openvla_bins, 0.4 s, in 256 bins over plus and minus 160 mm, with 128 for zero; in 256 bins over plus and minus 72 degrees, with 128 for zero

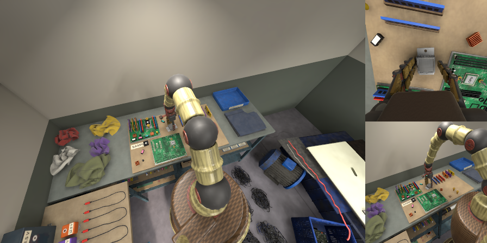R -98 36 1202, -1 59 81, 49 71 -51, 68. Base. Camera 1044, 0 -59 -81

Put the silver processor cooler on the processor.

128 127 128 128 128 128 54 128 128 128
